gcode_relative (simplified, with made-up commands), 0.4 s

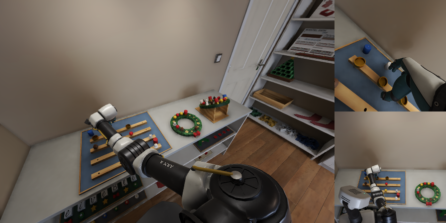R 721 -128 902, 0 0 -100, 100 -6 0, 71, tips 15 4 124, 23 89 125, 6 89 126, -10 40 66, -21 39 59. Base. Camera 73 -60 1473, 58 -53 -62, -66 -75 2

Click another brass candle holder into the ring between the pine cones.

G91 G1 X-0.9 Y-0.6 Z-14.7 A0.0 B0.0 C0.0 S54.6
M100 (thumb) -0.1 10.9 0.0
M100 (index) 0.1 -9.9 0.0
M100 (middle) 1.0 -9.2 -1.0
